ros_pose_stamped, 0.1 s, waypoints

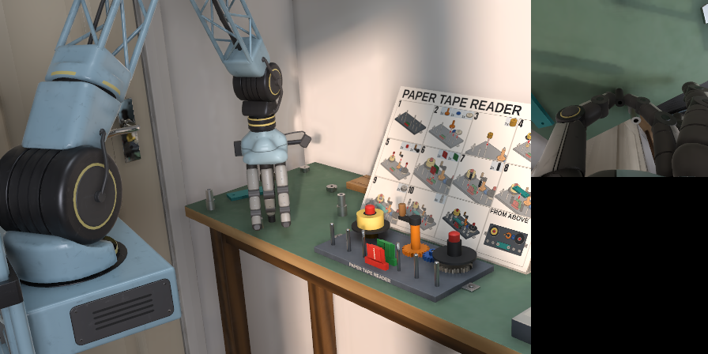R 575 361 42, 1 1 -100, -47 -88 -1, 10, tips 0 -17 175, 30 108 169, 0 16 177, -30 110 169. Base. Camera -125 -1006 621, 43 85 -32, 87 -48 -9
pose: {position: {x: 0.5745, y: 0.3613, z: 0.0419}, orientation: {x: -0.971, y: 0.240, z: -0.002, w: 0.004}}
gripper: {position: 0.0098}
thumb: {thumb_x: 0.0000, thumb_y: -0.0172, thumb_z: 0.1753}
index: {index_x: 0.0303, index_y: 0.1081, index_z: 0.1691}
middle: {middle_x: 0.0000, middle_y: 0.0159, middle_z: 0.1771}
ring: {ring_x: -0.0303, ring_y: 0.1097, ring_z: 0.1691}
base: {forward: 0.0000, left: 0.0000, turn_left: 0.000}

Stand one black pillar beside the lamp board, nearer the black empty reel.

pose: {position: {x: 0.5856, y: 0.2982, z: 0.0818}, orientation: {x: -0.946, y: 0.323, z: -0.002, w: 0.001}}
gripper: {position: 0.0000}
thumb: {thumb_x: 0.0000, thumb_y: -0.0091, thumb_z: 0.1725}
index: {index_x: 0.0303, index_y: 0.0965, index_z: 0.1755}
middle: {middle_x: 0.0000, middle_y: 0.0036, middle_z: 0.1720}
ring: {ring_x: -0.0303, ring_y: 0.1043, ring_z: 0.1726}
base: {forward: -0.0001, left: 0.0000, turn_left: 0.000}
